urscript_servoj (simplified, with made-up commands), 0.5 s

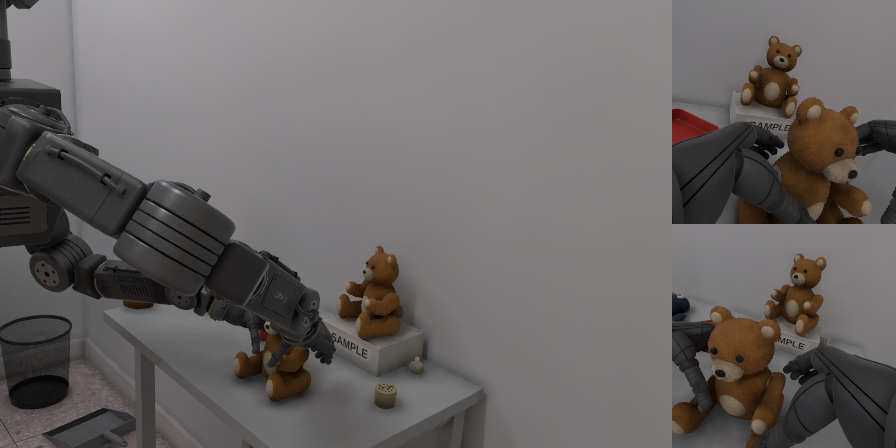R joints 67 76 -102 108 83 -14 32, 456 -265 80, -8 50 -86, 99 12 -2, 81, tips 13 -8 104, 18 86 105, 3 87 106, -11 87 102, -23 83 88. L joints 16 2 -54 88 -4 -31 91, 466 -186 67, 8 -86 -50, -100 -9 0, 81, tips 13 9 104, 18 -88 104, 4 -88 105, -10 -88 102, -23 -85 87. Torso joints 752. Base. Camera -42 -1082 562, 55 80 -25, 83 -55 6
right: servoj([1.1612, 1.3276, -1.7797, 1.8843, 1.4455, -0.2450, 0.5563])
right: rq_move(0)
right: set_thumb([0.013, -0.008, 0.104])
right: set_index([0.018, 0.086, 0.105])
right: set_middle([0.003, 0.087, 0.106])
right: set_ring([-0.011, 0.087, 0.102])
right: set_little([-0.023, 0.083, 0.088])
left: servoj([0.2879, 0.0328, -0.9358, 1.5302, -0.0730, -0.5344, 1.5869])
left: rq_move(0)
left: set_thumb([0.013, 0.009, 0.104])
left: set_index([0.018, -0.088, 0.104])
left: set_middle([0.004, -0.088, 0.105])
left: set_ring([-0.010, -0.088, 0.102])
left: set_little([-0.023, -0.085, 0.087])
set_torso([0.752])
set_base([0.000, 0.000, 0.0000])

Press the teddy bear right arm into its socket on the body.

right: servoj([1.2417, 1.3283, -1.6530, 1.8455, 1.7361, -0.3418, 0.1243])
right: set_middle([0.003, 0.087, 0.105])
right: set_little([-0.023, 0.085, 0.087])
left: servoj([0.2885, 0.2676, -0.9125, 1.8040, 0.1094, -0.5707, 1.5638])
left: set_ring([-0.010, -0.088, 0.103])
left: set_little([-0.023, -0.087, 0.087])
